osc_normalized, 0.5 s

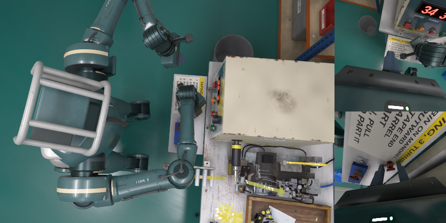R 432 65 747, 22 -24 -94, 75 66 0, 34. L 368 240 959, 45 -4 -89, -9 -100 0, 0. Base. Camera 315 -126 2012, 0 16 -99, 100 -1 0

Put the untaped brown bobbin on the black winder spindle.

[0.004, 0.000, -0.005, 0.000, 0.000, 0.000, 0.51, 0.000, 0.000, 0.000, 0.000, 0.000, 0.000, 1.00, 0.000, 0.000, 0.000]
